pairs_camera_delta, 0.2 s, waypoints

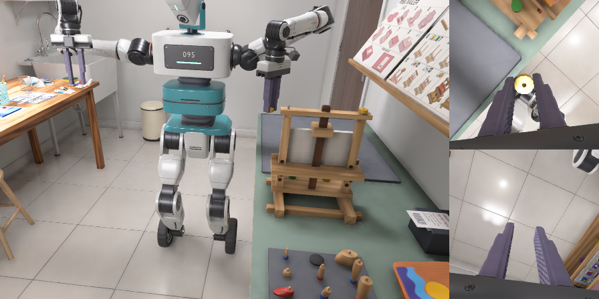R -555 -258 1182, -1 95 31, 99 -4 15, 30. L 162 -148 1118, -3 90 43, -72 28 -63, 26. Base. Camera 1379, 3 -90 -44

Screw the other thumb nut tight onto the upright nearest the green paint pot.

R: position x=-1 y=+0 z=+0 rotation rx=+0.1 ry=+0.3 rz=+0.0 | L: position x=+11 y=-22 z=-22 rotation rx=+0.3 ry=-7.5 rz=-3.7 grip=-26 | base forward=+0 left=+0 turn_left=+0.0
